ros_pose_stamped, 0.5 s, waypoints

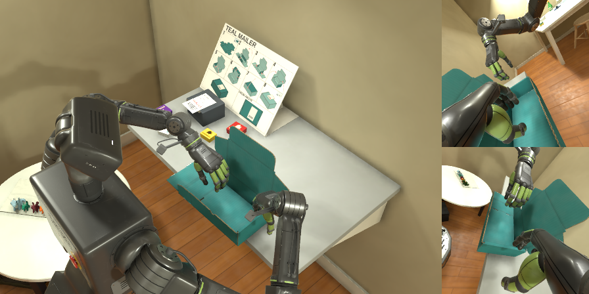R 447 -148 928, 0 1 -100, 34 94 1, 66, tips 15 6 125, 24 88 125, 6 88 125, -10 40 66, -21 39 60. L 417 65 922, 4 -23 -97, -15 96 -23, 40, tips 15 -19 124, 21 -74 125, 4 -74 126, -12 -74 121, -27 -76 109. Base. Camera -168 -710 2047, 45 55 -70, 77 -64 -1
right_pose: {position: {x: 0.4473, y: -0.1477, z: 0.9275}, orientation: {x: -0.175, y: -0.985, z: -0.005, w: 0.001}}
right_gripper: {position: 0.0664}
right_thumb: {thumb_x: 0.0151, thumb_y: 0.0064, thumb_z: 0.1245}
right_index: {index_x: 0.0236, index_y: 0.0879, index_z: 0.1252}
right_middle: {middle_x: 0.0062, middle_y: 0.0877, middle_z: 0.1252}
right_ring: {ring_x: -0.0102, ring_y: 0.0398, ring_z: 0.0663}
right_little: {little_x: -0.0209, little_y: 0.0387, little_z: 0.0597}
left_pose: {position: {x: 0.4171, y: 0.0648, z: 0.9224}, orientation: {x: -0.075, y: 0.990, z: -0.117, w: 0.011}}
left_gripper: {position: 0.0396}
left_thumb: {thumb_x: 0.0151, thumb_y: -0.0193, thumb_z: 0.1240}
left_index: {index_x: 0.0207, index_y: -0.0741, index_z: 0.1254}
left_middle: {middle_x: 0.0044, middle_y: -0.0737, middle_z: 0.1255}
left_ring: {ring_x: -0.0122, ring_y: -0.0742, ring_z: 0.1214}
left_little: {little_x: -0.0274, little_y: -0.0765, little_z: 0.1093}
base: {forward: 0.0000, left: 0.0000, turn_left: 0.000}

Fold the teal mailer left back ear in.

right_pose: {position: {x: 0.4515, y: -0.0446, z: 0.9030}, orientation: {x: -0.175, y: -0.985, z: -0.006, w: 0.000}}
right_gripper: {position: 0.0665}
right_thumb: {thumb_x: 0.0147, thumb_y: 0.0060, thumb_z: 0.1245}
right_index: {index_x: 0.0236, index_y: 0.0877, index_z: 0.1257}
right_middle: {middle_x: 0.0063, middle_y: 0.0879, middle_z: 0.1251}
right_ring: {ring_x: -0.0104, ring_y: 0.0400, ring_z: 0.0659}
right_little: {little_x: -0.0209, little_y: 0.0388, little_z: 0.0589}
left_pose: {position: {x: 0.4283, y: 0.2482, z: 0.8716}, orientation: {x: -0.107, y: 0.986, z: -0.126, w: 0.011}}
left_gripper: {position: 0.0392}
left_thumb: {thumb_x: 0.0151, thumb_y: -0.0192, thumb_z: 0.1239}
left_index: {index_x: 0.0207, index_y: -0.0747, index_z: 0.1254}
left_middle: {middle_x: 0.0044, middle_y: -0.0733, middle_z: 0.1256}
left_ring: {ring_x: -0.0121, ring_y: -0.0744, ring_z: 0.1214}
left_little: {little_x: -0.0272, little_y: -0.0760, little_z: 0.1091}
base: {forward: -0.0002, left: 0.0000, turn_left: 0.000}
